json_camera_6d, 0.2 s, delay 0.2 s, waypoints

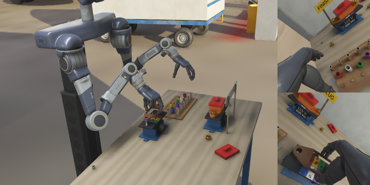R 74 88 1497, 7 91 40, 88 13 -45, 53, tips 15 11 124, 24 79 126, 6 79 125, -10 43 56, -22 42 51. L 275 -94 1815, 7 91 40, -87 -14 47, 96, tips 15 12 123, 21 -106 124, 4 -106 125, -13 -107 122, -28 -104 102. Base. Camera 1668, -7 -91 -40
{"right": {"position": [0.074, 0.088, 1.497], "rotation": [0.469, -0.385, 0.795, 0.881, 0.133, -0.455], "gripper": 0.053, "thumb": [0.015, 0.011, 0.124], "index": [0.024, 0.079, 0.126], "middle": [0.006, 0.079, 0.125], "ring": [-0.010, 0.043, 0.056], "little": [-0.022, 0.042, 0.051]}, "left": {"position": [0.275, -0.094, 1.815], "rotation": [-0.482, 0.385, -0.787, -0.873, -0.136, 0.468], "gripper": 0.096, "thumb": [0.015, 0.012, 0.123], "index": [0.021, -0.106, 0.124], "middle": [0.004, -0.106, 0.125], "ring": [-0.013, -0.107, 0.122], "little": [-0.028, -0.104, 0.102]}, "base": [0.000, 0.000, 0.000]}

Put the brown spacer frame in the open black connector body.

{"right": {"position": [0.073, 0.090, 1.495], "rotation": [0.468, -0.385, 0.795, 0.881, 0.133, -0.454], "gripper": 0.039, "thumb": [0.015, 0.023, 0.123], "index": [0.023, 0.073, 0.124], "middle": [0.006, 0.073, 0.124], "ring": [-0.010, 0.043, 0.056], "little": [-0.021, 0.040, 0.052]}, "left": {"position": [0.275, -0.094, 1.815], "rotation": [-0.482, 0.386, -0.787, -0.873, -0.136, 0.468], "gripper": 0.096, "thumb": [0.015, 0.012, 0.123], "index": [0.021, -0.106, 0.124], "middle": [0.004, -0.106, 0.125], "ring": [-0.013, -0.107, 0.122], "little": [-0.028, -0.104, 0.102]}, "base": [0.000, 0.000, 0.000]}
